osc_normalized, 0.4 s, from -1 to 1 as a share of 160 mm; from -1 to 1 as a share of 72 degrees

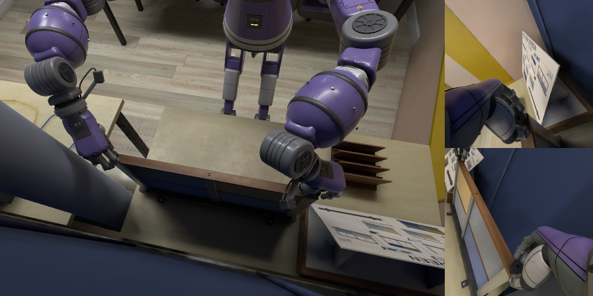R 607 -295 1070, 0 0 -100, 82 57 0, 28, tips 15 25 124, 24 68 125, 6 69 125, -10 40 66. L 611 226 1067, 0 -1 -100, 17 -98 1, 29, tips 15 -25 124, 24 -69 126, 6 -69 125, -10 -40 66. Base. Camera 799 63 1657, -40 -12 -91, -20 98 -4

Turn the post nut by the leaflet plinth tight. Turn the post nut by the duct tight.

[0.001, -0.006, -0.004, 0.001, 0.000, -0.031, 0.59, -0.001, 0.023, 0.000, 0.000, -0.027, 0.000, 0.000, -0.026, 0.000, 0.000, 0.000, 0.000, -0.001, 0.004, 0.001, 0.000, 0.000, -0.034, 0.62, -0.001, -0.028, 0.000, 0.000, 0.036, 0.000, 0.000, 0.028, 0.000, 0.000, 0.000, 0.000, 0.000, 0.000, 0.000]
